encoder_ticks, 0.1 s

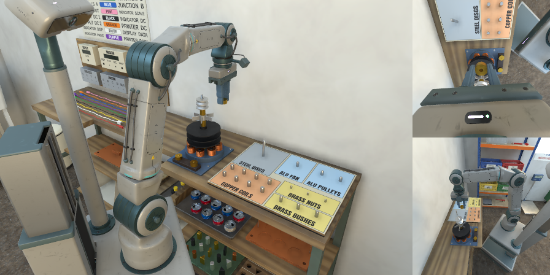R joints -33 11 9 84 -2 85 -85, 406 303 270, 0 0 -100, -79 -61 0, 27. Torso joints 370. Base. Camera 78 -622 668, 23 84 -49, 96 -29 -4
1667,2170,2153,3009,2030,3012,1080,27,370,0,0,2048

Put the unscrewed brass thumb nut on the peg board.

1715,2162,2121,3062,2037,2967,1080,16,370,0,0,2048
